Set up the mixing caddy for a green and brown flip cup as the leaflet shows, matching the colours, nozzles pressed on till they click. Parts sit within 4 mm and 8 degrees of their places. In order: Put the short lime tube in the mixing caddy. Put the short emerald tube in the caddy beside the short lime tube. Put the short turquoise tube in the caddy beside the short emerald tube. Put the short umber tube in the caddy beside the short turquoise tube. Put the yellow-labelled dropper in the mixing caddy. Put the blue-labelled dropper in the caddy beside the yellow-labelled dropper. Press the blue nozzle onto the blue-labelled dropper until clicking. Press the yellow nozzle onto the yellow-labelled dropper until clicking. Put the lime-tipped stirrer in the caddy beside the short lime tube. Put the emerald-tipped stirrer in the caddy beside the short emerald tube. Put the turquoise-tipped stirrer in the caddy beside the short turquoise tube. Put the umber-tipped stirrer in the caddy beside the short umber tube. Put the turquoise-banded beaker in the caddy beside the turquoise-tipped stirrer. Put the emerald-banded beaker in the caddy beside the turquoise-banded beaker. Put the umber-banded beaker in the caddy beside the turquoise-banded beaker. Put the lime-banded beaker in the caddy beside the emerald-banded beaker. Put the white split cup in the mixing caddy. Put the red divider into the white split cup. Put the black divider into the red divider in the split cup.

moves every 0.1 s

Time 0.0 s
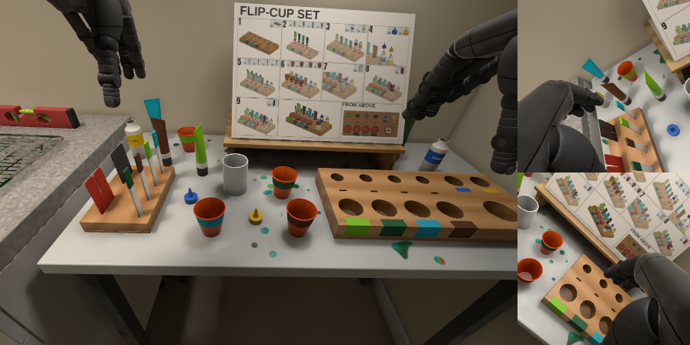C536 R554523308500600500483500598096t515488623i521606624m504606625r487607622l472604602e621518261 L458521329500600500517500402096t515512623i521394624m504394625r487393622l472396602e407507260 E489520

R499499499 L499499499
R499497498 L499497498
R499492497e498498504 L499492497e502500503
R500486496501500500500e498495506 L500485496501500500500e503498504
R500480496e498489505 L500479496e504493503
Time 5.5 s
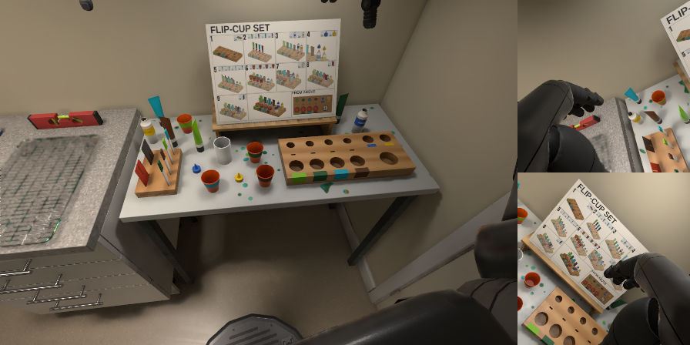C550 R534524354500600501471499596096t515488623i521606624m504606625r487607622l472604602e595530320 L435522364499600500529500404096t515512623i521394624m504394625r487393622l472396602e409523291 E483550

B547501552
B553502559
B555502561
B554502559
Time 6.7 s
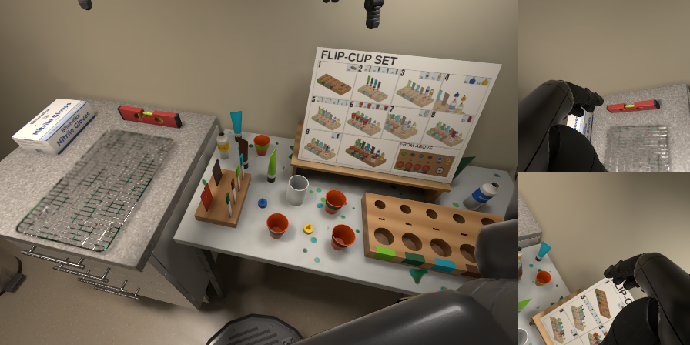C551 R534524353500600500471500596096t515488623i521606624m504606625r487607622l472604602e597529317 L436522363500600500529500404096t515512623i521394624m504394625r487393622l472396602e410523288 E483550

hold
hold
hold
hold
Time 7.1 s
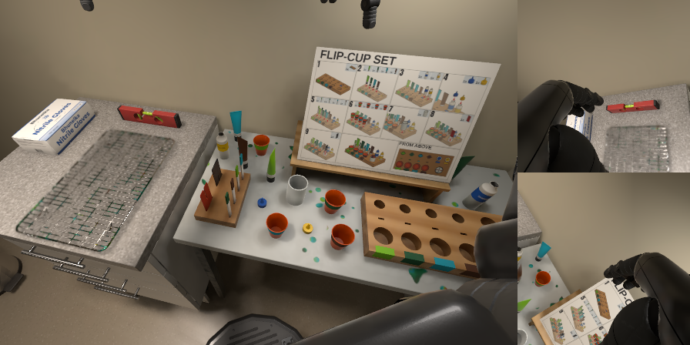C551 R534525354500600500471500596096t515488623i521606624m504606625r487607622l472604602e596530317 L435523364500600500529500404096t515512623i521394624m504394625r487393622l472396602e410523288 E483550

hold
hold
hold
hold
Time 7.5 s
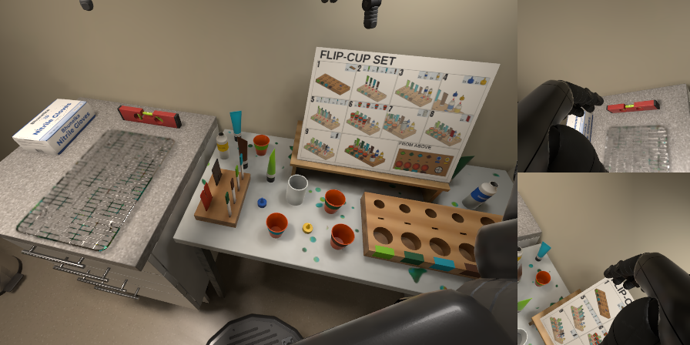C551 R534525354500600500471500596096t515488623i521606624m504606625r487607622l472604602e597529317 L435523364500600500529500404096t515512623i521394624m504394625r487393622l472396602e410523288 E483550

Rr500497501
Ri501500500m501500500r500476499l501488505
Ri502500500m502500500r501442481l505457504
Ri502500500r502442455l507438480
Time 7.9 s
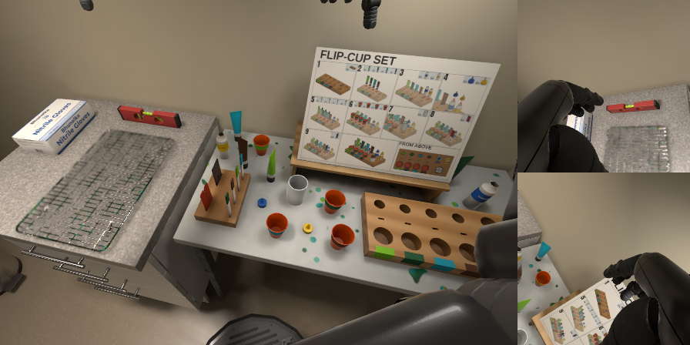C551 R534525354500600500471500596096t515488623i522605624m505606625r487574619l474585609e597530317 L435523364500600500529500404096t515512623i521394624m504394625r487393622l472396602e410523288 E483550

Rr503465451l505453456
Rl502481459
Rl500499478
Rl501500495
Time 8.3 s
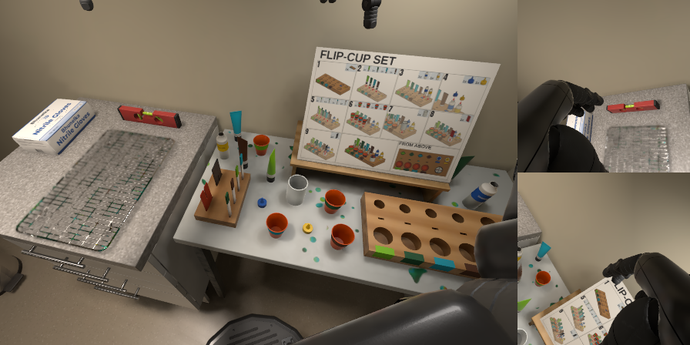C551 R534525354500600500471500596096t515488623i523606624m506606625r490539570l478538563e597529317 L435523364500600500529500404096t515512623i521394624m504394625r487393622l472396602e410523288 E483550

R498498499500499500500t500504501i500493501m500496500r500501496l501501497
R496497500500497500500t500509501i500488501m500491500
R494501502500495500500t500511501i500486500m500488500e503497497
R491519504500491500500t500513500i501488500m500488500l500500499e508506496
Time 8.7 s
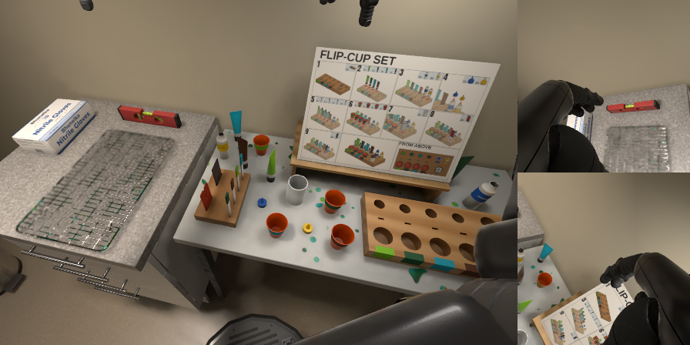C551 R533525355500600500468500595083t515497624i523593625m506597625r490540567l479539560e596529317 L435523364500600500529500404096t515512623i521394624m504394625r487393622l472396602e410523288 E483550

R488537506501489500500t500512500i501488500m500488500e514518495
R486551507501486500500t500512500i500487500m500488500
R486553508501486501500t500513500i500488500m501488500
R486553508500486501500t500512500i500488500m501488500
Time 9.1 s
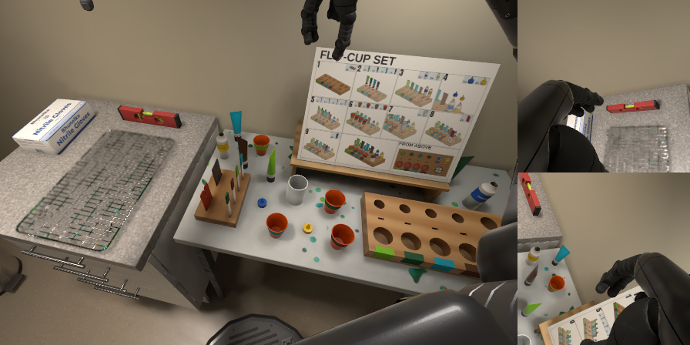C551 R528542358500600501452500588052t515512624i524577625m506582625r490540566l479539560e601538315 L435523364500600500529500404096t515512623i521394624m504394625r487393622l472396602e410523288 E483550

R485552507500486501500t500510500i500495500m500488500
R485553507500486500500t500509500i500495500m500495500
R485553508501486500500t500502500m500495500
R485553508501486501500t500503500
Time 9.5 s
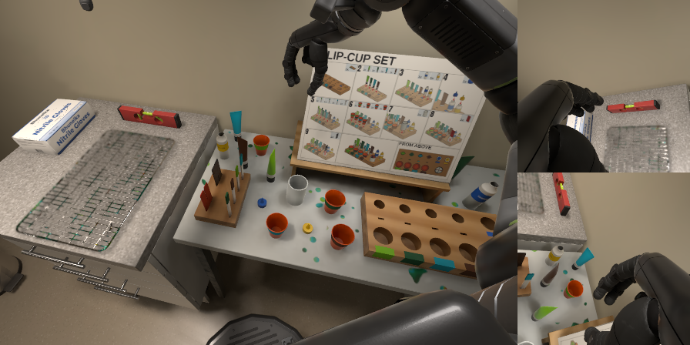C551 R522563362500600500437500577032t515523624i524569625m507571625r490540566l479539560e603548315 L435523364500600500529500404096t515512623i521394624m504394625r487393622l472396602e410523288 E483550

R485554508501485501500t500503499i500498499m500497499
R486553508500486501500t499500500i499500500m500499500
R485553508500486500500t500502500i500499500m500498500
R485553508501486500500t501508499i500496500m500496499r500500498l500500498
